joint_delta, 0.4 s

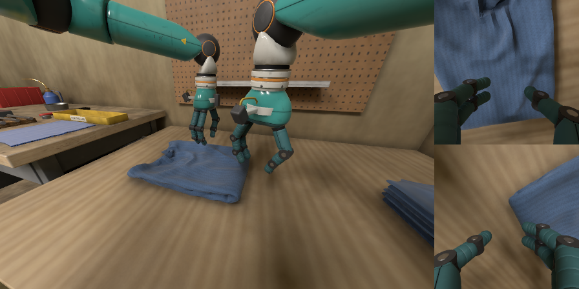R joints 95 1 -70 60 78 -86 -11, 436 181 115, 6 6 -100, 4 100 6, 43, tips 0 -30 145, 12 30 147, -12 30 147. L joints 75 76 -73 91 -88 79 44, 480 379 108, 0 3 -100, 98 21 0, 49, tips 0 35 146, 12 -31 147, -12 -31 146. Torso joints 484. Base. Head 42 24. Camera 177 62 274, 68 61 -41, 67 -74 0

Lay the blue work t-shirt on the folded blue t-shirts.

R489493516488491495658503t500498500i500501500m500501500 L512469497470485512419497t500497500i500500500m500500500 B500500500 E499500
